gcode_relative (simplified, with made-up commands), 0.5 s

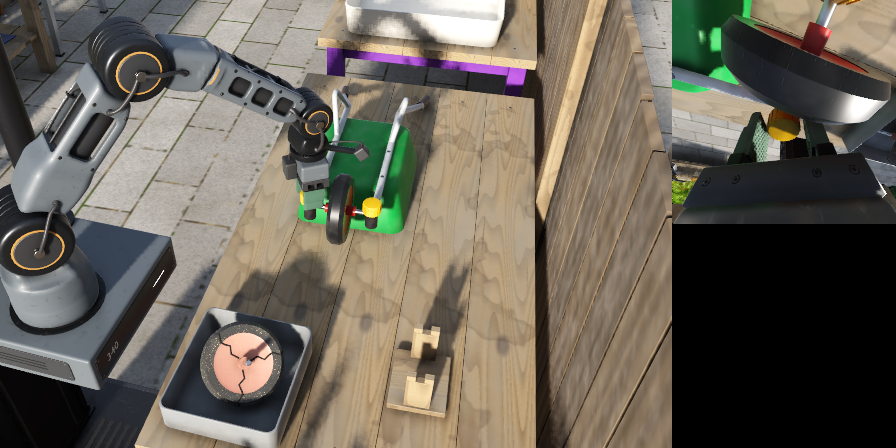R 406 348 156, 0 0 -100, 54 -84 0, 43. Camera 722 -634 1026, -19 71 -68, 96 27 1

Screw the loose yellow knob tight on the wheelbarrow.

G91 G1 X0.0 Y0.0 Z0.0 A0.0 B0.0 C-1.0 S23.5
